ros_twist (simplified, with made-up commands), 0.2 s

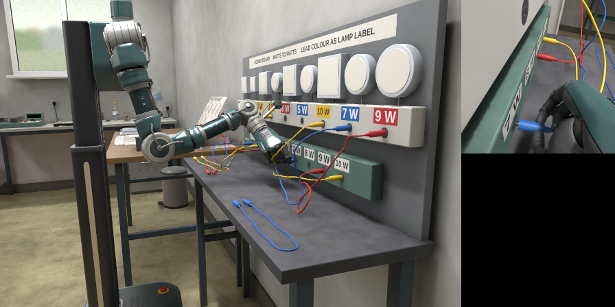R 543 -277 854, 48 -3 -87, -6 -100 0, 1, tips 15 35 106, 18 56 108, 7 45 62, -10 43 55, -22 42 51. Base. Camera 125 -1269 1085, 22 96 -18, 97 -23 -3

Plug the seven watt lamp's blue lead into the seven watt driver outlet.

twist: {linear: {x: -0.001, y: 0.001, z: 0.002}, angular: {x: 0.00, y: 0.00, z: 0.00}}
gripper: {position: 0.000}
thumb: {thumb_x: 0.006, thumb_y: 0.018, thumb_z: -0.015}
index: {index_x: 0.006, index_y: -0.018, index_z: -0.016}
middle: {middle_x: 0.000, middle_y: 0.000, middle_z: 0.000}
ring: {ring_x: 0.000, ring_y: 0.000, ring_z: 0.000}
little: {little_x: 0.000, little_y: 0.000, little_z: 0.000}
cmd_vel: {linear: {x: 0.000, y: 0.000}, angular: {z: 0.00}}
